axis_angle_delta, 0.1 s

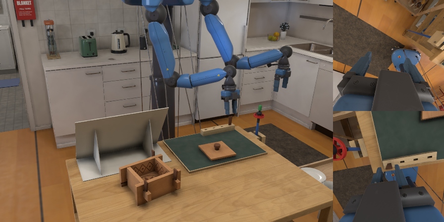R 417 4 123, 20 -7 -98, -33 -94 0, 36. L 480 413 189, 0 0 -100, 0 -100 0, 94. Base. Camera 1350 -1345 809, -68 62 -39, 67 74 1

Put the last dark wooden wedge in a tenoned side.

right position: 0.0 -0.1 -0.5
left position: 0.0 0.0 0.0
base: 0.0 0.0 0.0
